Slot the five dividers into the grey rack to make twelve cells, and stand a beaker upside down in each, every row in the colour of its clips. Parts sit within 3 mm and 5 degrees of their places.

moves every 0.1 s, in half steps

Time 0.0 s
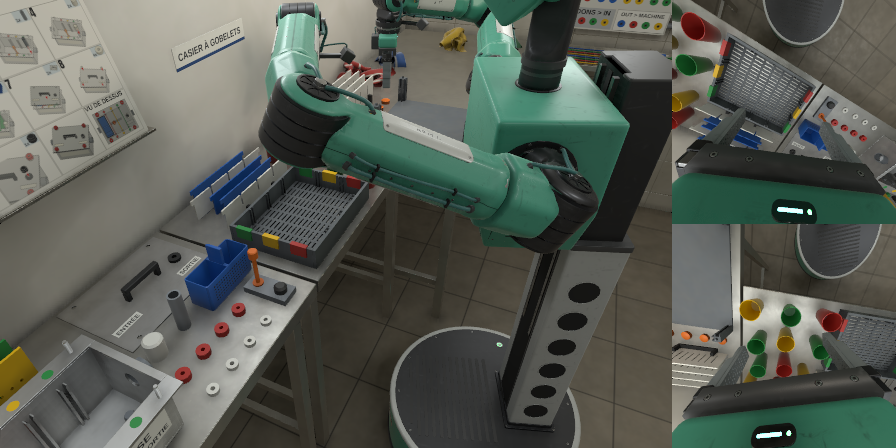C538 R530625573499600500489500401110e611591613 L478615479499600500489500401110e487567386

R501498498 L501498498
B501498495
B505493483
B509486466
B513479451
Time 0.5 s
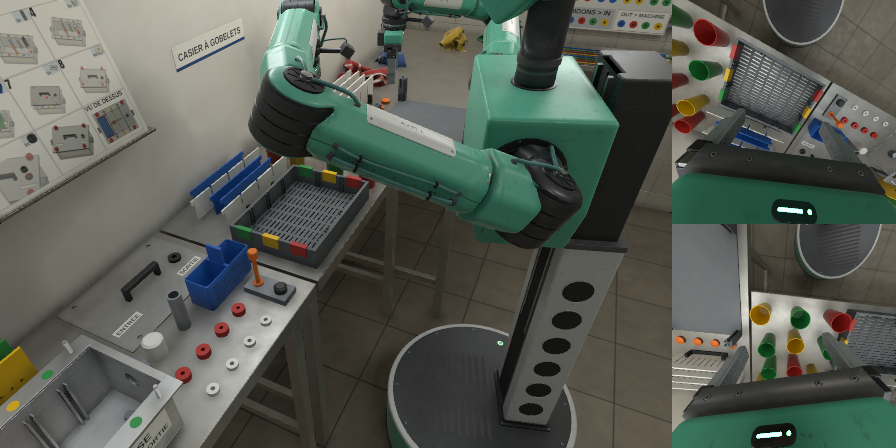C538 R536624581500600501482501402110e617592616 L478615491499600501482501402110e482567395

B516475440
B517472434
B517471432
B516473435
B514477443
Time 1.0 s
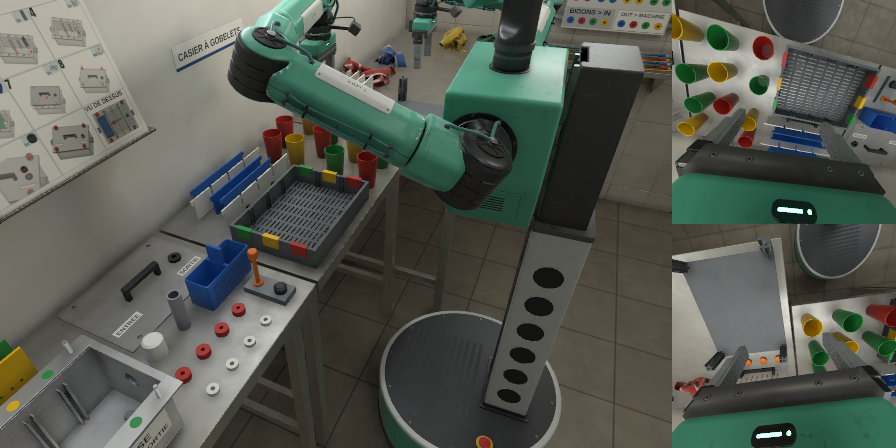C538 R560625608500600500461500408110e649591623 L484615533499600500461500408110e465567441

R502496493 B512481455
B508487470
hold
hold
hold
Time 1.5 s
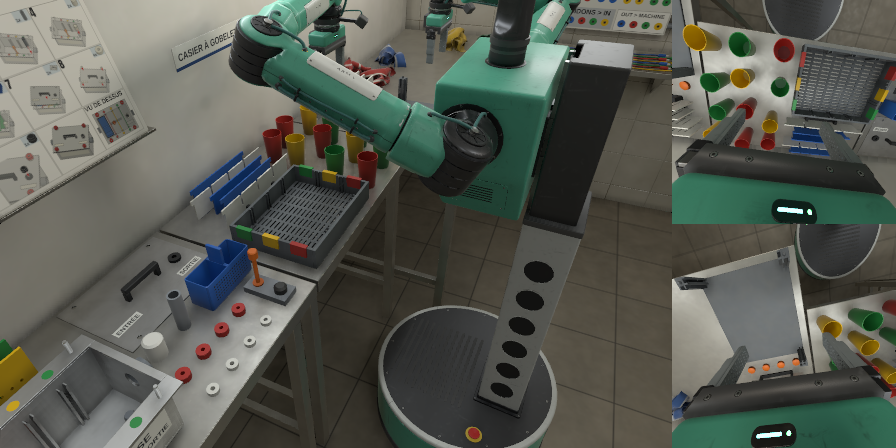C538 R572624616500600501452500412110e662592624 L489615548499600501453500412110e462567459

hold
hold
hold
hold
hold
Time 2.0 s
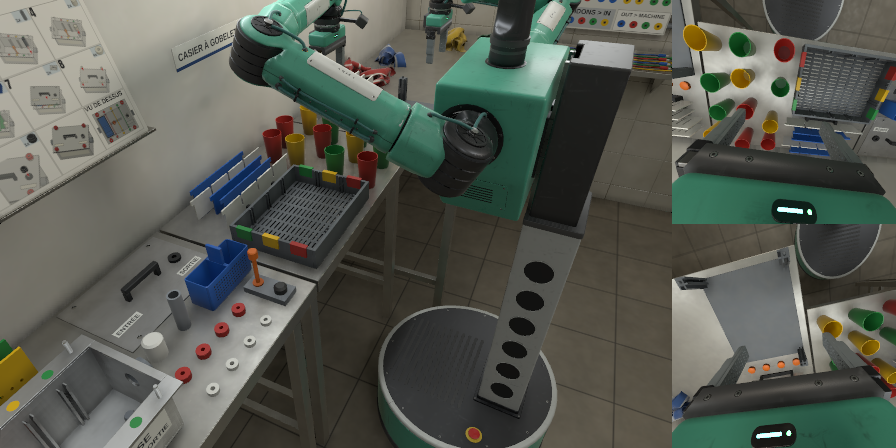C538 R572625617500600500452500412110e662591623 L489615549499600500453500412110e462567460

hold
hold
hold
R501500498500502500500
R497502497499506502500e495512505
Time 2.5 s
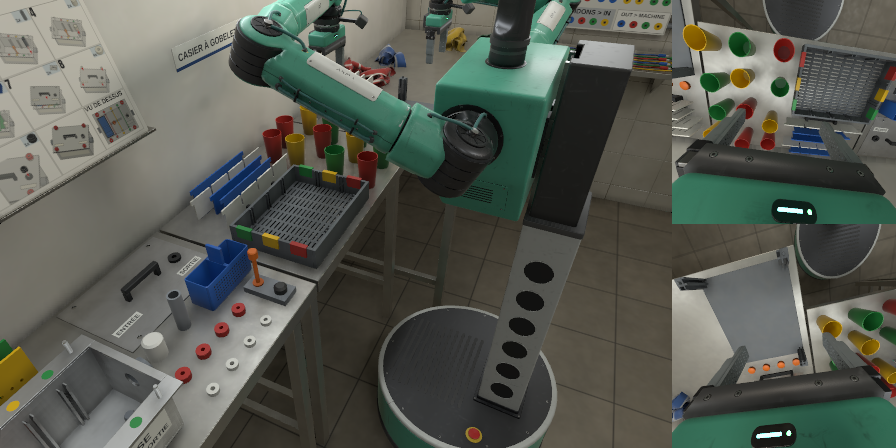C538 R572625616500600500452500413110e662591623 L489615549499600500453500412110e462567459

R493504496497510503500e492522510
R488508495495516503500e489526513
R484512496493520504500e485528514
R480516493489524505500e482538517
R473518490487530505500e476546521
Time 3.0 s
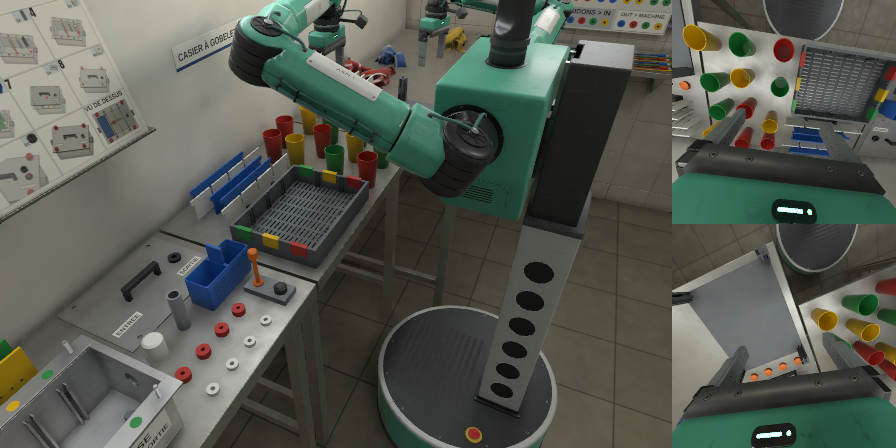C538 R567629616495600493437491423110e660598626 L489615549499600501453500412110e462567459

R465518486486534503500e467548525
R459518484486534502500e459546527
R453518479486536502500e451546527
R448518474487538499500e443542529 Le501500504
R443514469487538497500e436538531
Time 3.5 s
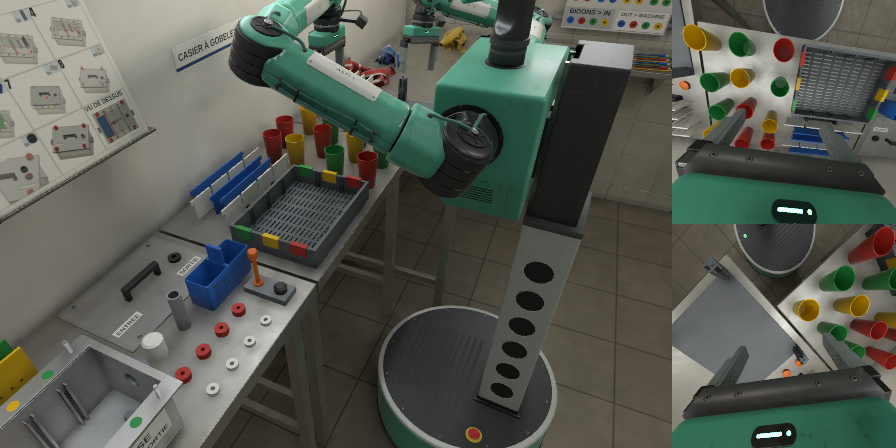C538 R557634612491598483417483446110e649610633 L489615549499600500453500412110e462567459

R435510465488540495500e423528530
R432508462489540490500e418518527 Le501500504
R434504461491538490500e420508525
R438500458495538489500e417498521
R442498457499538488500e418484517
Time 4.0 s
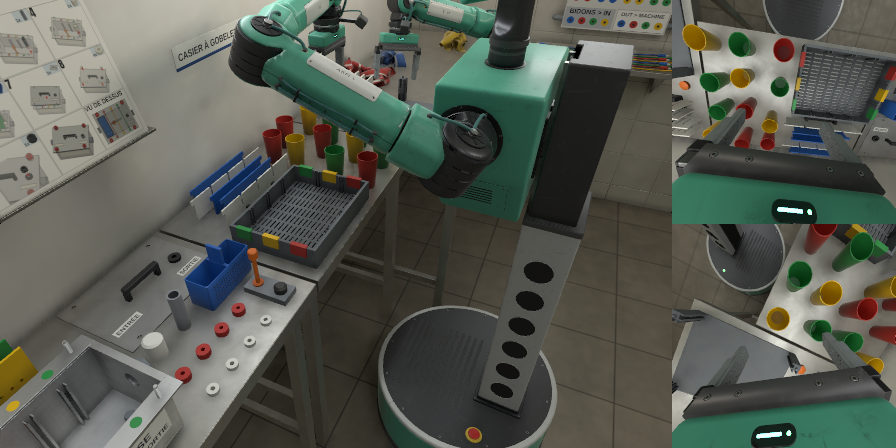C538 R537636601492597478402488485110e627613640 L489615549499600500453500412110e462567459

R444494459503538489500e417476513
R448492460505536488500e420468508 Le498502500
R453492462509536487500e422458503
R459490467512534489500e430454500
R464488472512532491500e439456497
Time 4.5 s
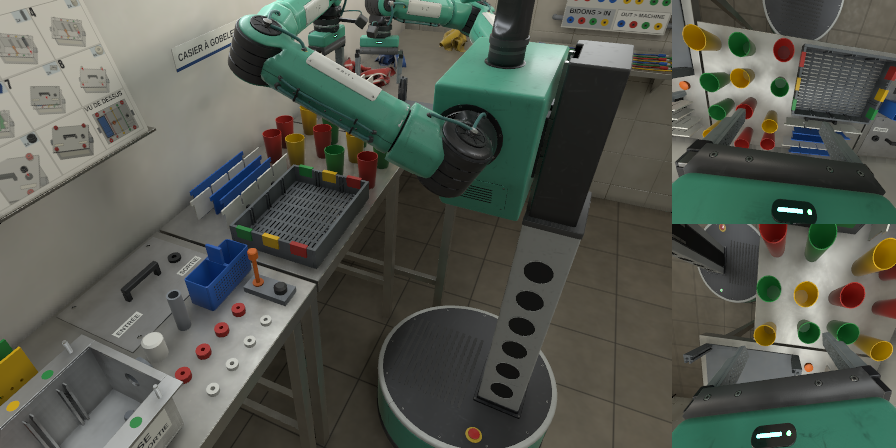C538 R525634593497599486401499514110e607604642 L489615549499600500453500412110e462567459

R469488477513530493500e445458494
R475490482513528495500e457456493
R480492485512524497500e465458491
R484492487510520498500e471466491
R489492490508516498500e475474492
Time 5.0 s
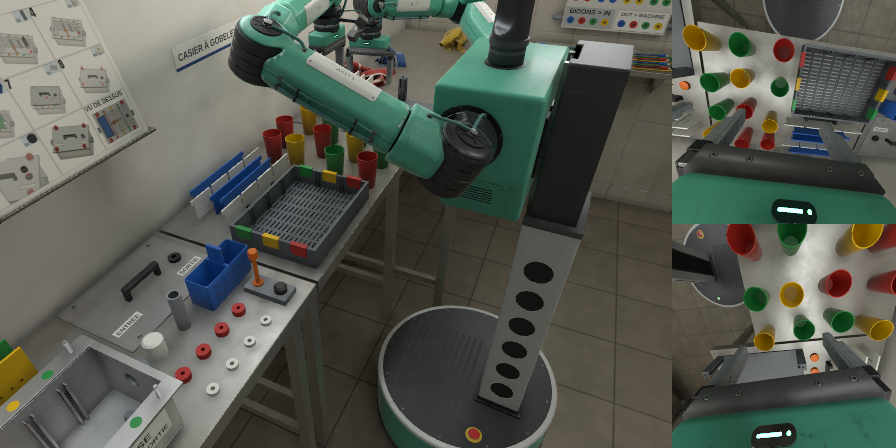C538 R518632589500600497408501539110e596592639 L489615549499600500453500412110e462567459

R494494493506512499500e484480494
R497496495504506501500e489492497
hold
hold
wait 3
R503496495
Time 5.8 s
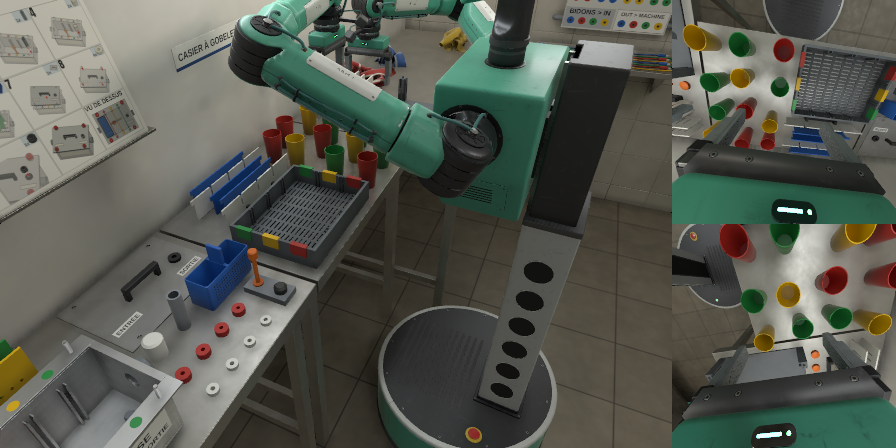C538 R517632588500600500410500543110e594590639 L489615549499600500453500412110e462567459

hold
R501496496
hold
hold
L497502495500496500460
L490508492500490500460
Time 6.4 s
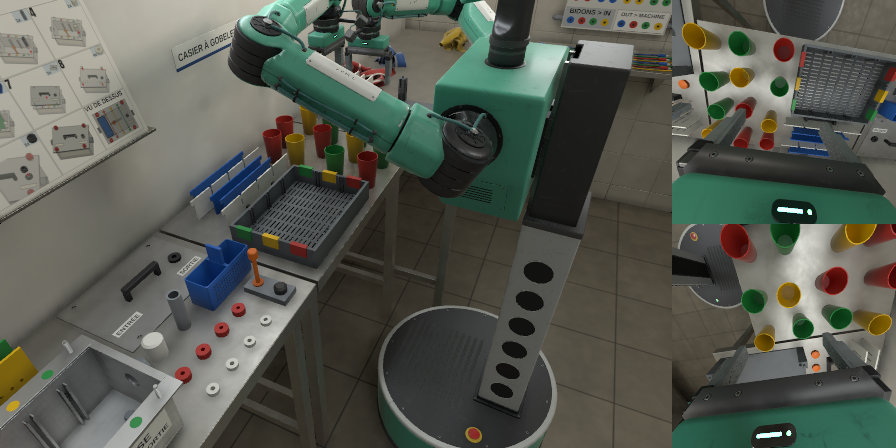C538 R517632588500600500410500543110e594590639 L488616548499600500455500411098e462567459

L480520487500482500460
L473528482500476500460
L463536478500468500460
L459540476500462500473
L457542476500460500500
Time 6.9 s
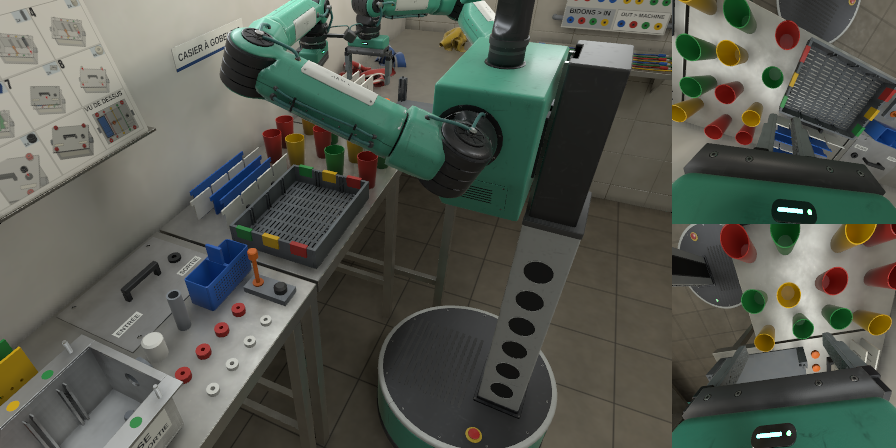C538 R517632588500600500410500543110e594590639 L480624545500600500477500403022e459571454

L456542474500462500500
L456544474500462500500
L457544476500460502500
L457542476500460502500
L457542476500462500500
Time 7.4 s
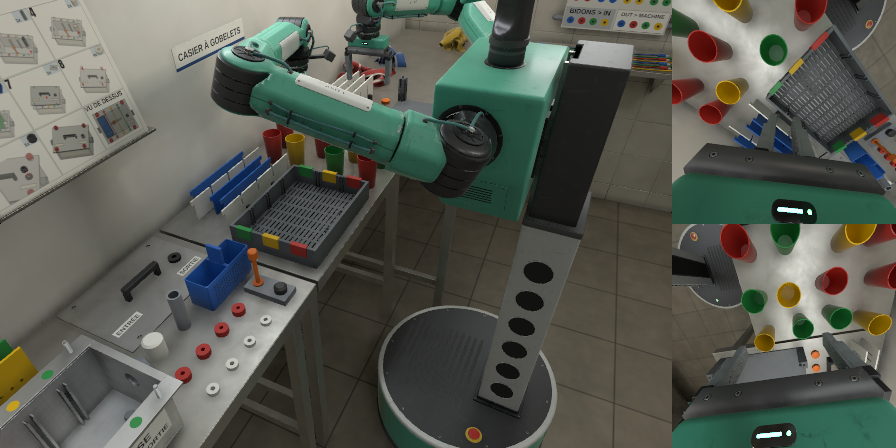C538 R517632588500600500410500543110e594590639 L467637538499600500517500402022e456576446

L457542476500462500500e491518480
L457542476500460500500e493514479
L457542476500460500500
L457544476500462500500
L459544476500462500500
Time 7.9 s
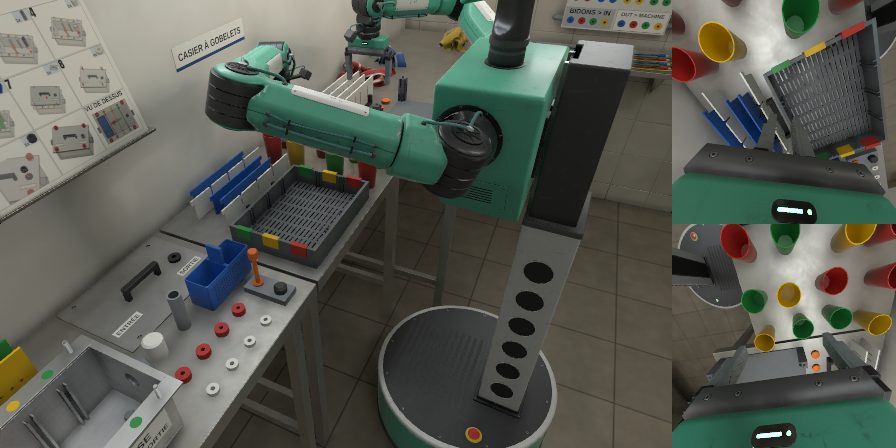C538 R517632588500600500410500543110e594590639 L455649532500600500551500414022e453580441

L457542476500460502500
L456542474500460502500
L457542476500462500500
L457542476500462500500
L459542477500462500500
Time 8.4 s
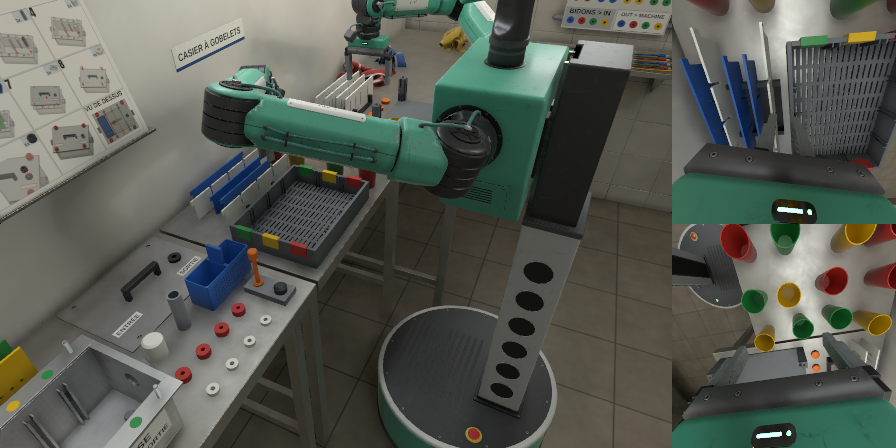C538 R517631588500600500410500543110e594590639 L443661526500600500579500438022e451586436

L462538479500466500500e496516493
L466530482500470500500
L478520487500478502500
L489514490500488502500
hold
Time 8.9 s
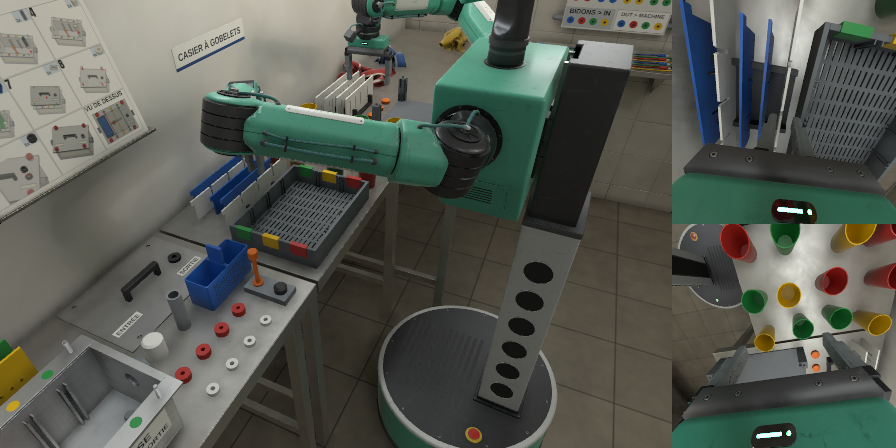C538 R517631588500600500410500543110e594590639 L436667523500600500590500456022e450589434

L500500498500498500500
hold
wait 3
L501496498
L503496497
hold
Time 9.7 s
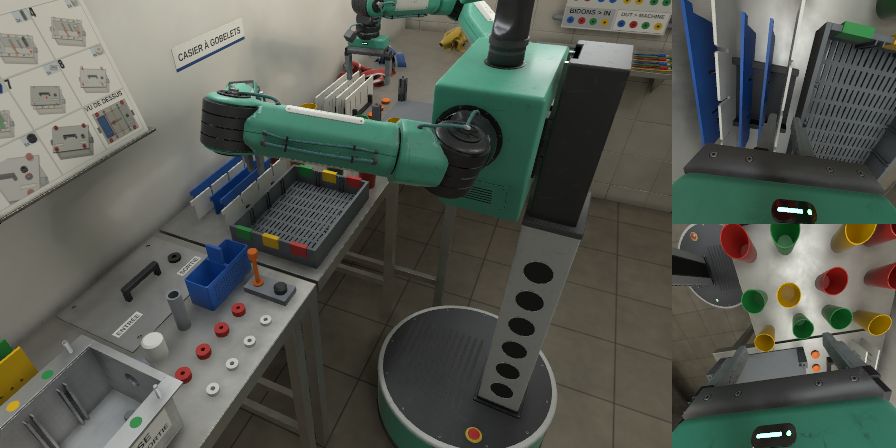C538 R517631588500600500410500543110e594590639 L436667523500600500590500456022e450589434

hold
hold
L500506498
L500516498
L499530496500500502500
L499540496
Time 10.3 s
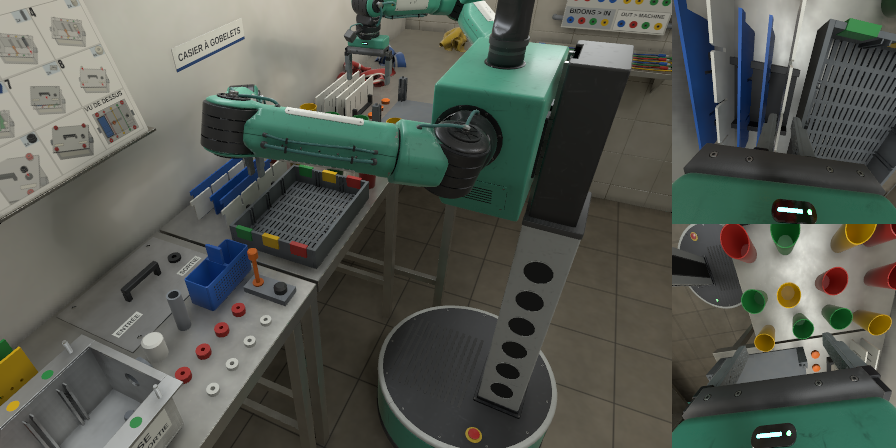C538 R517631588500600500410500543110e594590639 L436671523500600500590501456022e450591434

L500542498
L500536498
L501526498
L501520498
hold
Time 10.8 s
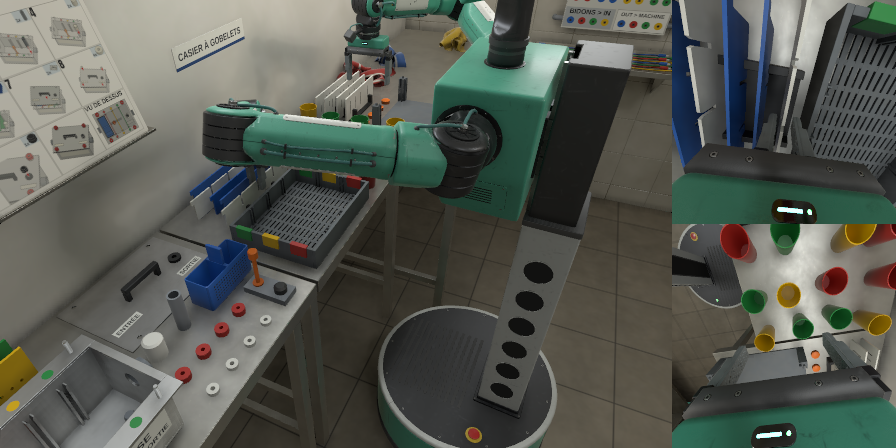C538 R517632588500600500410500543110e594590639 L436680523499600500590501456022e449596435

hold
L502498500500500502478
hold
L501498498
hold
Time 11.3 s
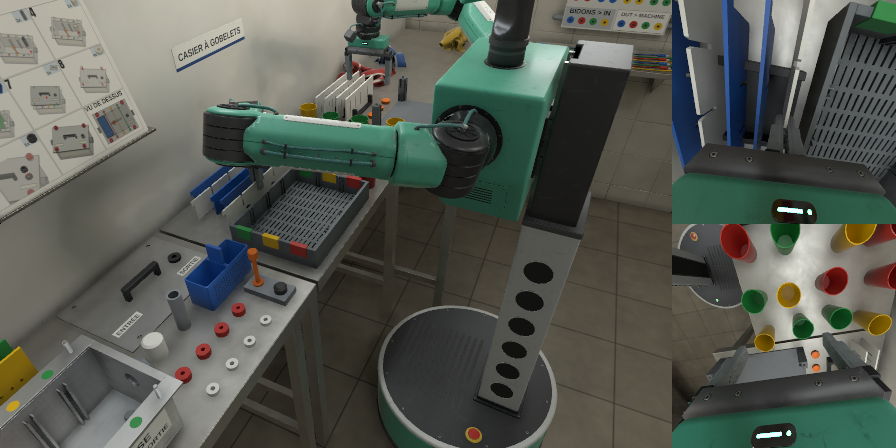C538 R517632588500600500410500543110e594590639 L436681523498600500590501456004e449596435

hold
L505498497
L509498494
L514498492
L518498491
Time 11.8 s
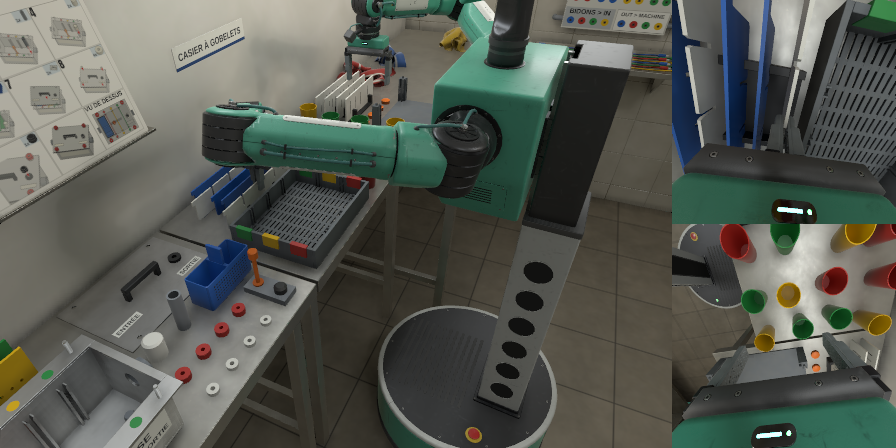C538 R517632588500600500410500543110e594590639 L436681522498600501590502456004e449596434

L516498492
L513496493
L507486494e502488500
L503472497
L503450497
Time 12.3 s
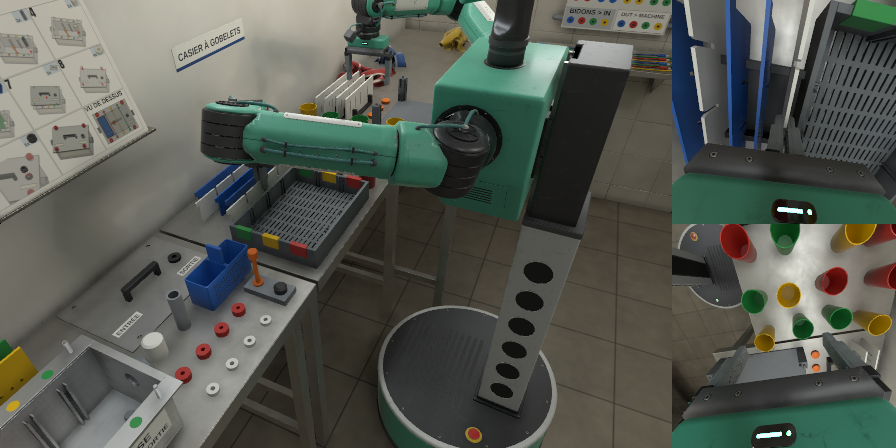C538 R517631588500600500410500543110e594590639 L439678521498600500590502456004e450593433

L505432495
L523422484
L544426472500500498500
L565454456
L579480447e509480454
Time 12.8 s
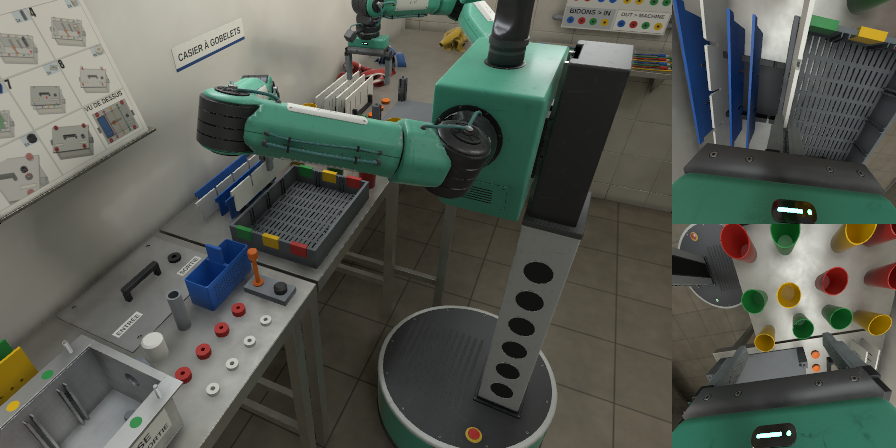C538 R517631588500600500410500543110e594590639 L446662517499600500590501456004e452585425

L585496443e509484454
L586498443500500498500e507490457
L586500443e508494459
L585500443e509494463
L574510450
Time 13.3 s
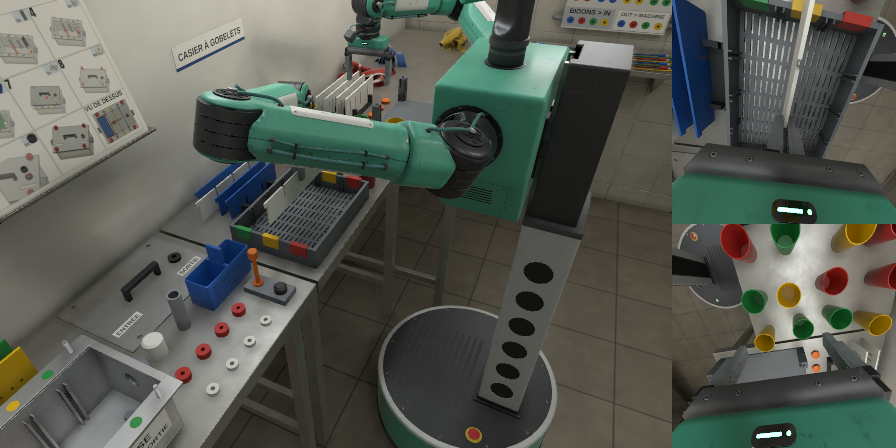C538 R517632588500600500410500543110e594590639 L470661501499600500590501456004e454581413

L560518462500500498500
L536524478
L514522490
L503514497
hold
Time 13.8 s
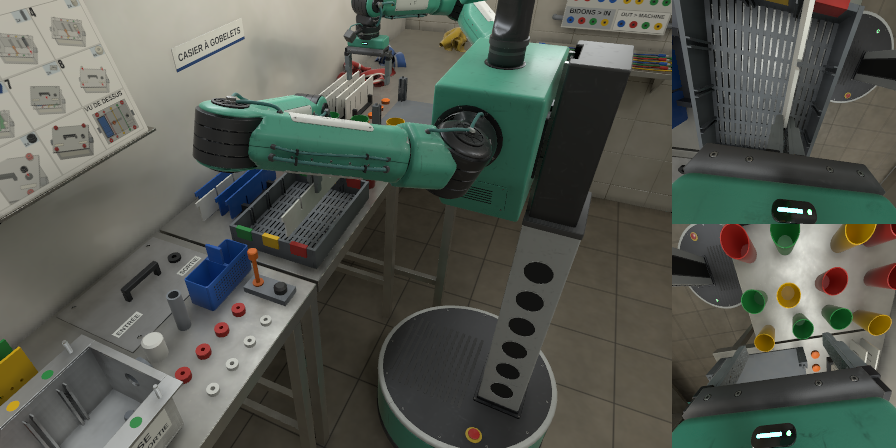C538 R517632588500600500410500543110e594590639 L478667496500600500590500456004e454584410

hold
hold
L500498498
L498502499
L498506499500500502500
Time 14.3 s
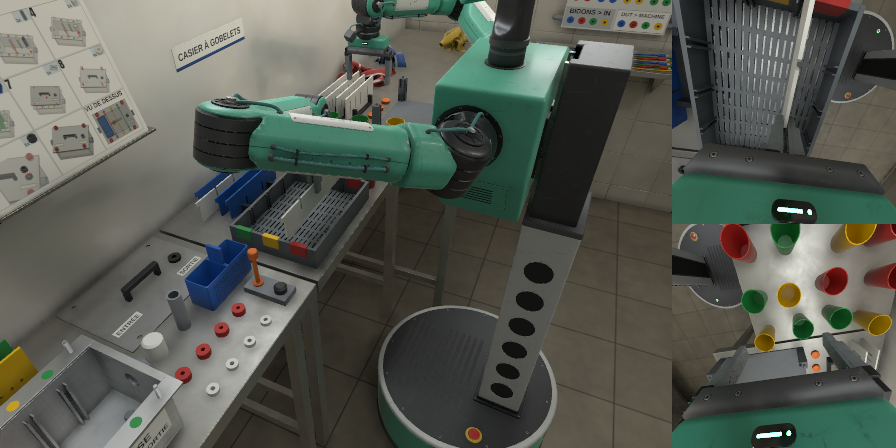C538 R517631588500600500410500543110e594590639 L478667496500600500590500456004e454584410

L498508500
L500508500
L502508500
L501508498
L501510498
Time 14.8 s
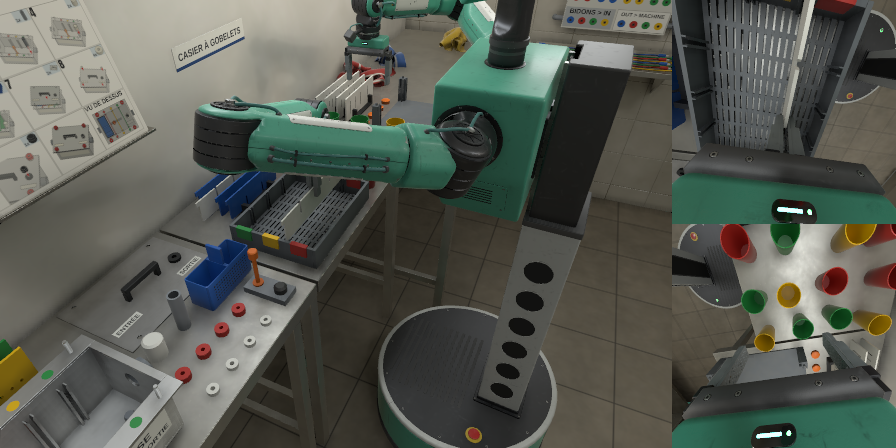C538 R517631588500600500410500543110e594590639 L478670496499600500590501456004e454585411

L501510498
L502510500
L502510500
L501508498
L501508498
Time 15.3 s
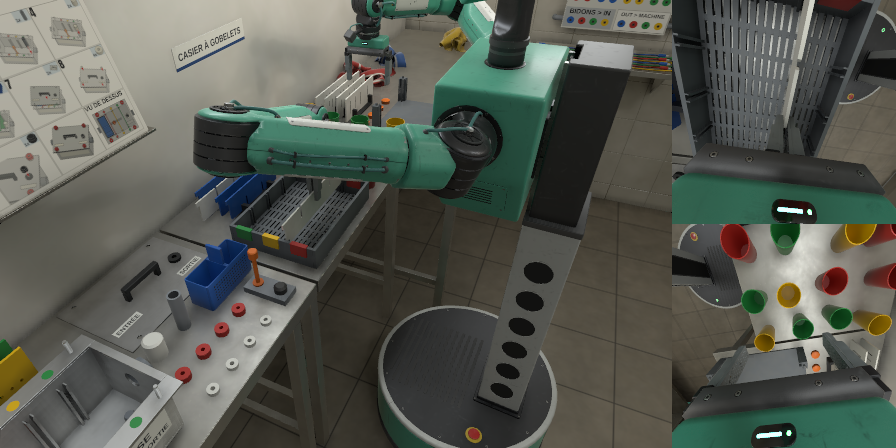C538 R517632588500600500410500543110e594590639 L478673496499600500590501456004e453587412

L501510498e498502507
L501510498e498502509
L502510500e498504507
L502510500
L501508498
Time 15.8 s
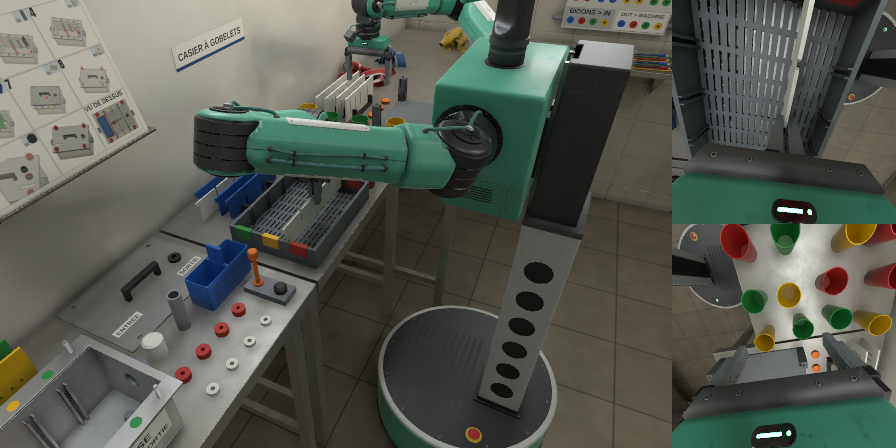C538 R517632588500600500410500543110e594590639 L478676496499600500590501456004e453588413

L501508498
L501508498
L502510500
L502510500
L501510498
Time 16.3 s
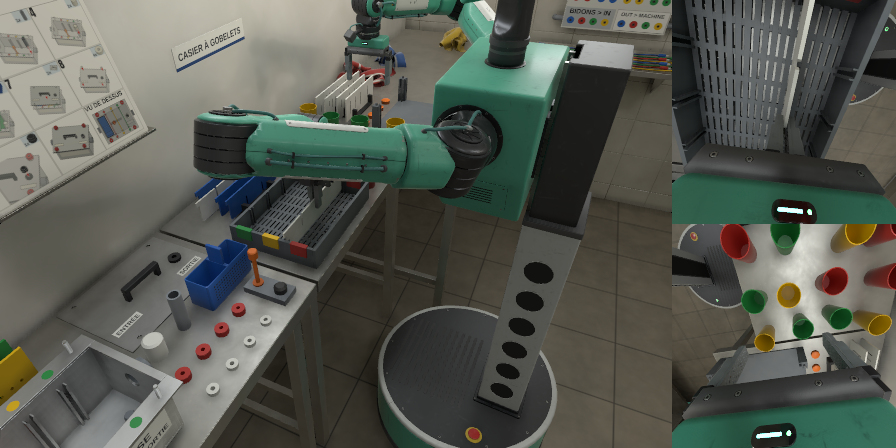C538 R517631588500600500410500543110e594590639 L478679496499600500590501456004e452589414

L501508498
L501508498
L502510500
L502508500
L501506498
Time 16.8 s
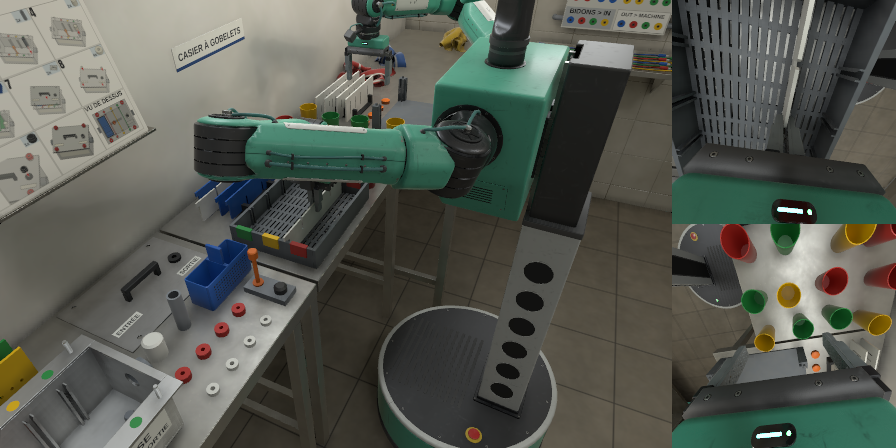C538 R517631588500600500410500543110e594590639 L478682496499600500590501456004e452591414

L501504498
hold
hold
L500498498
hold
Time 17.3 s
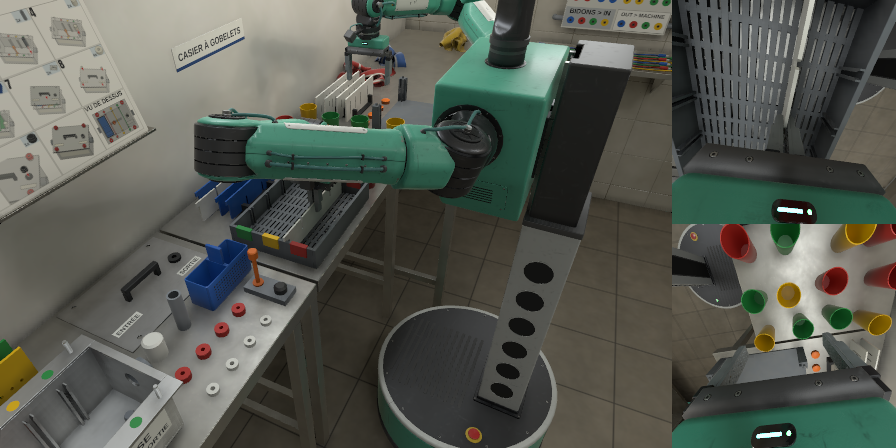C538 R517632588500600500410500543110e594590639 L477682496499600500590501456004e452591414

hold
hold
L503500497500500500518
hold
hold
L500498500
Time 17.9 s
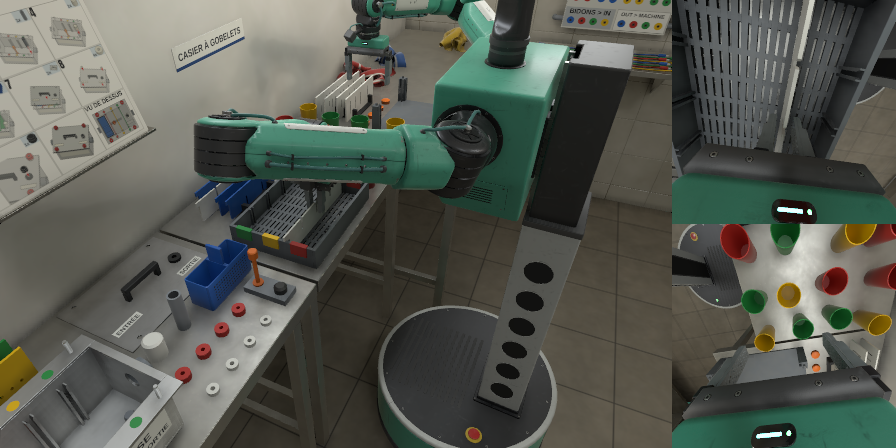C538 R517631588500600500410500543110e594590639 L478682496499600500590501456022e452591414

hold
L502490500
L502478500
L500454500
L494430501
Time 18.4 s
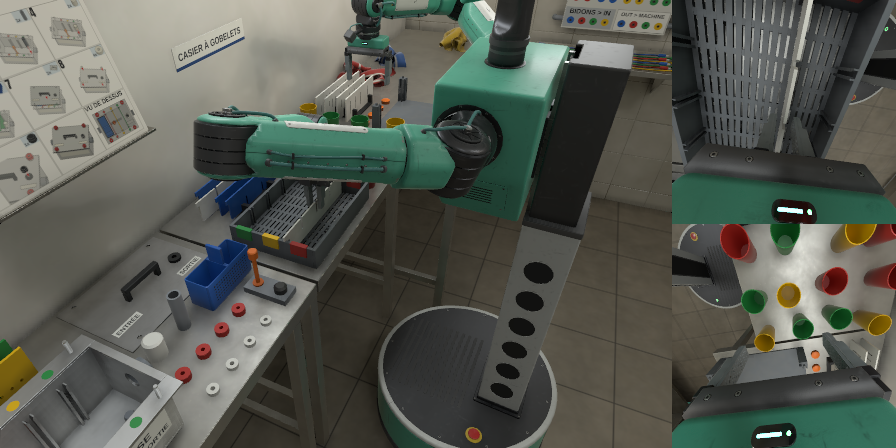C538 R517631588500600500410500543110e594590639 L477679496500600500590500456022e452589413

L468436519
L436460539e501482518
L414482551e495496536
L407494555e492504539
L407500555e490512550
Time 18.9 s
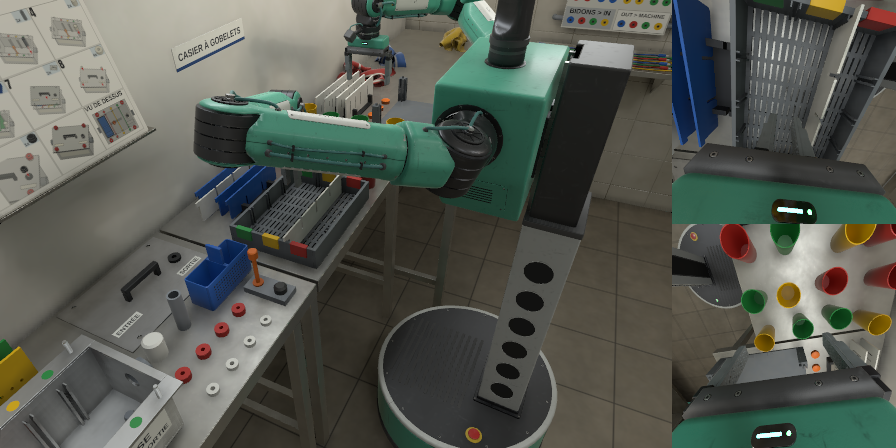C538 R517632588500600500410500543110e594590639 L460667506500600500590500456022e452585417

L409500554e491514552
L409502554e492518556
L407500555e493520560
L407500555e494522566
L407500555e496524571
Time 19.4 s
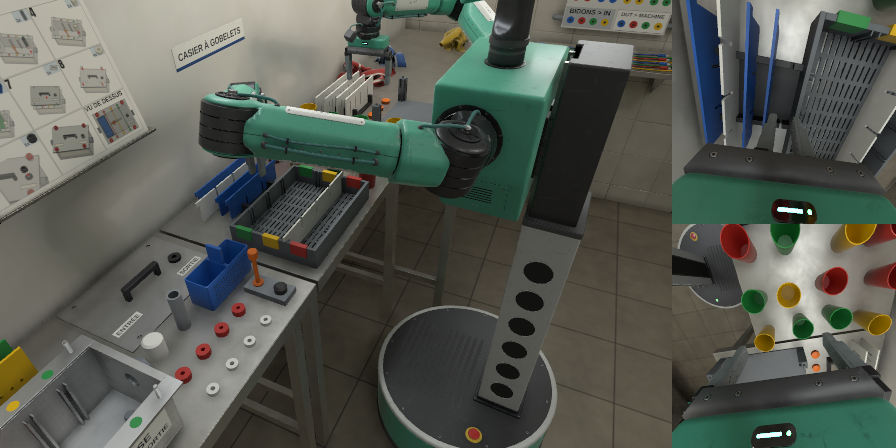C538 R517631588500600500410500543110e594590639 L435667521500600500590500457022e450589432

L412502552e498526573
L421500547e501526570
L443500535e502524557
L464500522e502518541
L482500509e502508524
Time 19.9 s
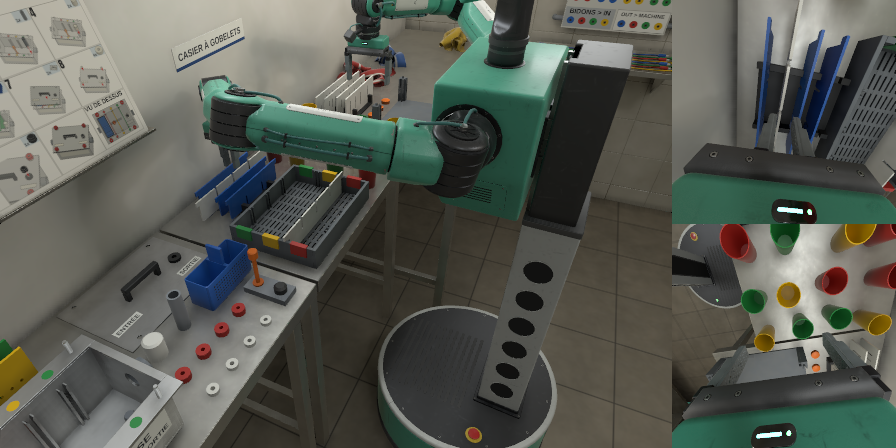C538 R517632588500600500410500543110e594590639 L418667532500600500590500457022e451595447

hold
hold
hold
hold
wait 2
L501498496
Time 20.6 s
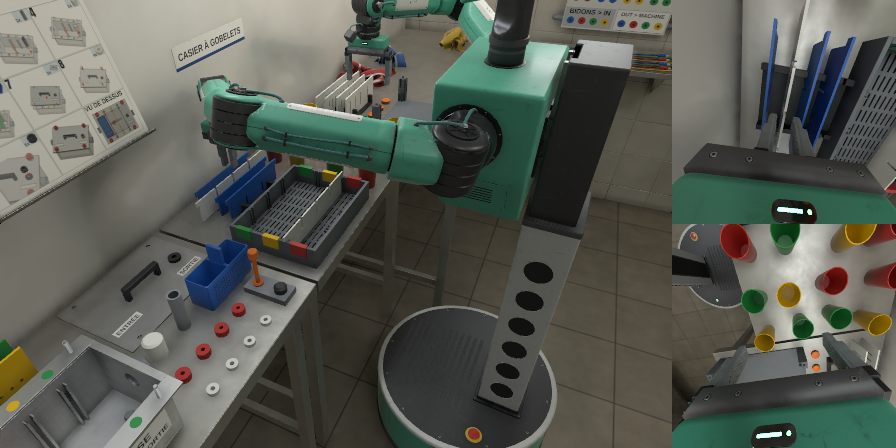C538 R517632588500600500410500543110e594590639 L416668533499600500590500456022e451594448

hold
hold
hold
L501506498
L503516497
L503530497
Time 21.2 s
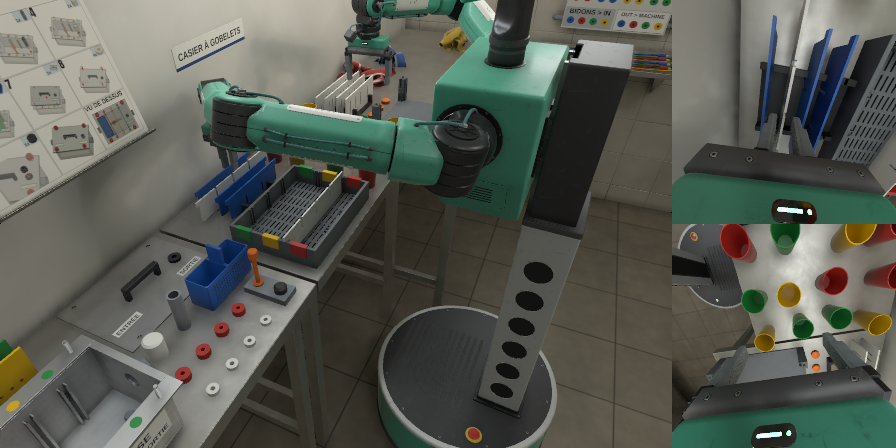C538 R517632588500600500410500543110e594590639 L416669532499600500590500456022e451595448

L503540495
L503542497
L501536498
L501526498
L501518498
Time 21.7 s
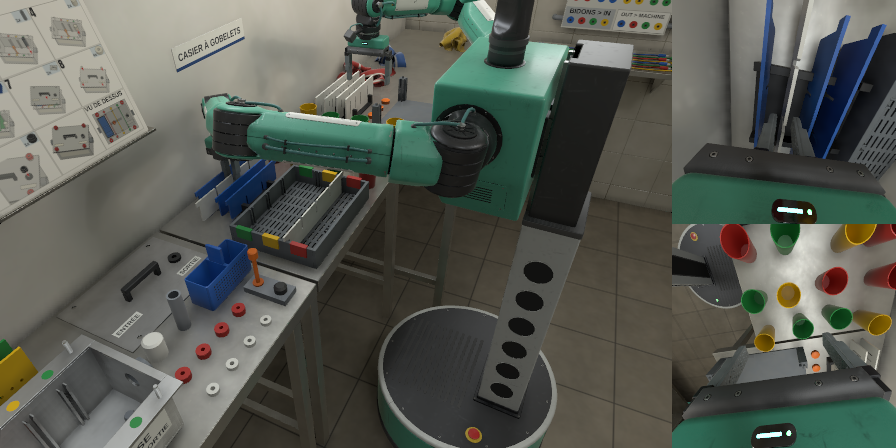C538 R517632588500600500410500543110e594590639 L416679532500600500590500456022e450600448

L501508498
hold
hold
L501498498502500500478
hold
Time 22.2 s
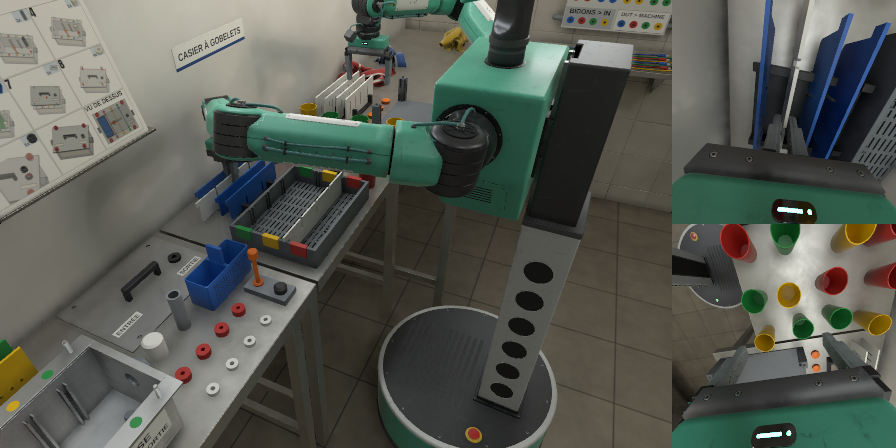C538 R517632588500600500410500543110e594590639 L416681532500600500590501457003e450601448

hold
hold
L501496498
L501486498
L501470498
L501444498
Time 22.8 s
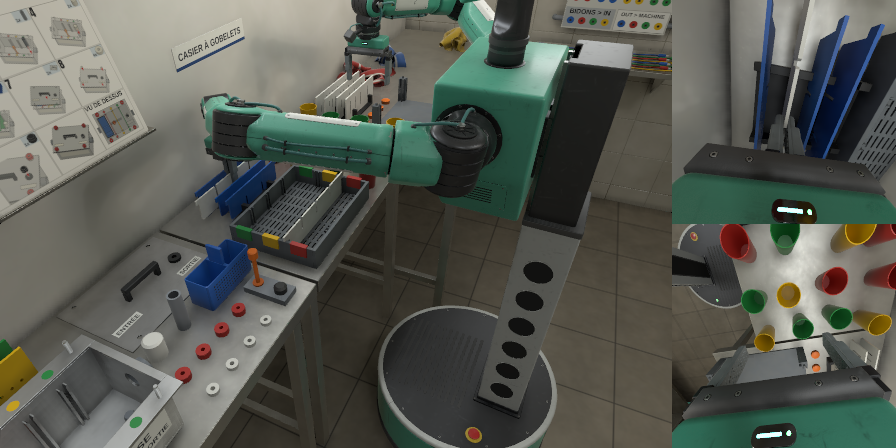C538 R517632588500600500410500543110e594590639 L416679532500600500590500456004e450600447

L507424496
L530422480
L555432463e503452454
L576458450e503458439
L588484442
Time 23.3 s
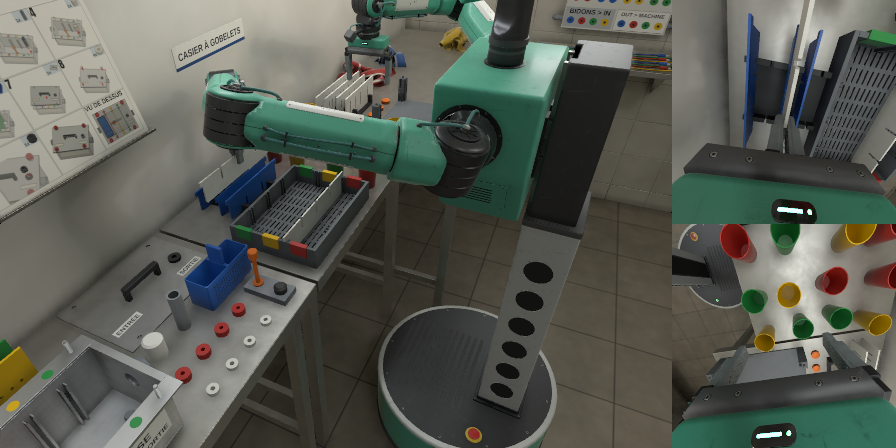C538 R517632588500600500410500543110e594590639 L426661526499600501590501456004e451588437

L592498439498500499500
L592500439
L592500439
L590500440e508486444
L583506446
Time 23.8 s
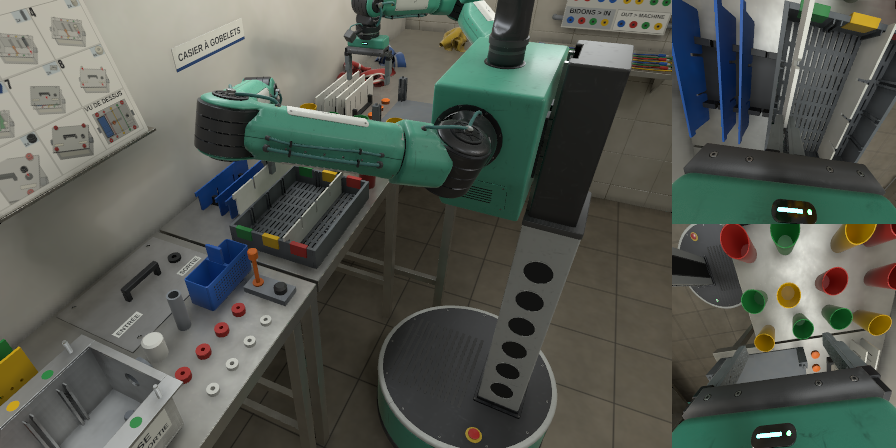C538 R517631588500600500410500543110e594590639 L450661510499600500590501456004e452584420

L569516455500500498500
L543526473
L518526489
L503516497
L502504500
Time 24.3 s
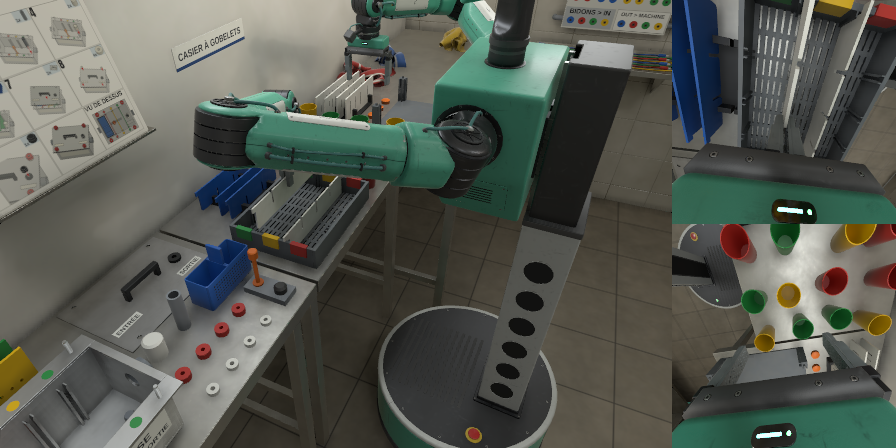C538 R517632588500600500410500543110e594590639 L460667504500600500590500456004e453586415

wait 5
L502498500
hold
hold
hold
L501500498
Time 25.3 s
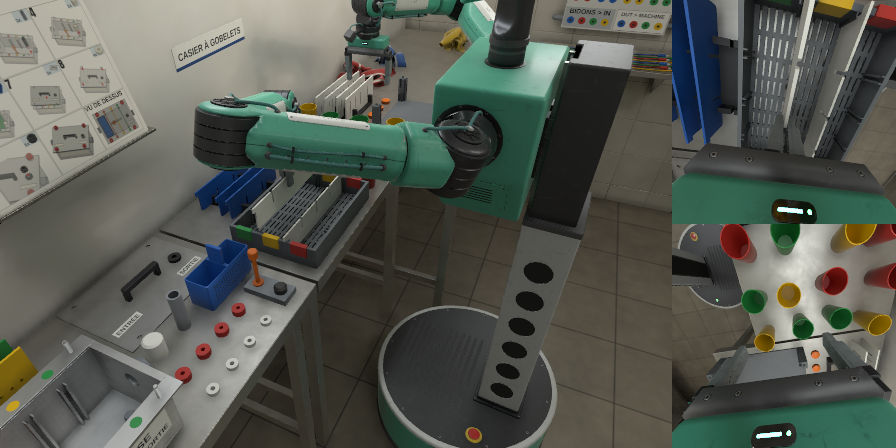C538 R517631588500600500410500543110e594590639 L460667505500600500590500456004e453586415

L501502498500500502500
L503504497
L503506497500500502500
L501508498
L500510498
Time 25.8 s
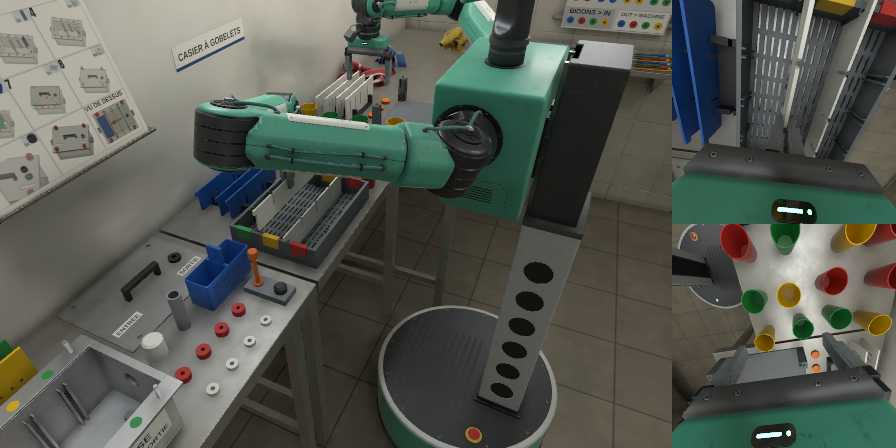C538 R517631588500600500410500543110e594590639 L460669504499600500590501456004e452586416

L501510498
L501510498
L502508500
L502508500
L501508498
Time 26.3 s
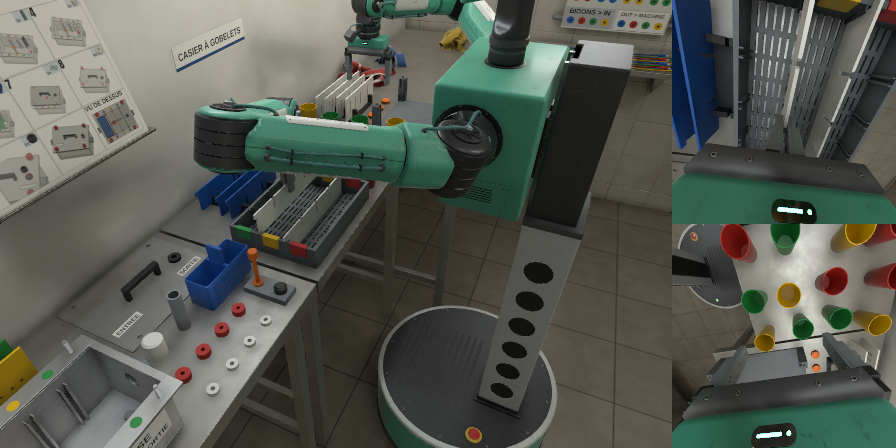C538 R517631588500600500410500543110e594590639 L460672504499600500590501456004e452588416

L501508498
L501508498
L502510500
L502510500
L502508500
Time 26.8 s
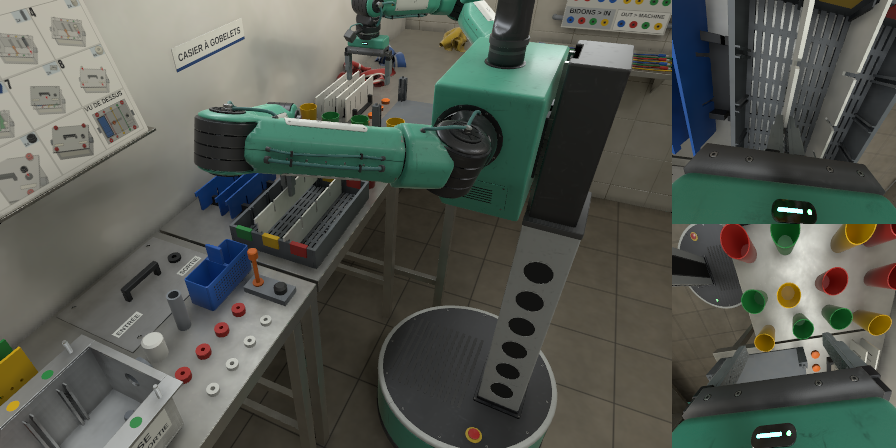C538 R517631588500600500410500543110e594590639 L460674504499600500590501456004e451590417

L500508498
L500508498e499500504
L501508498
L502508500
L502510500
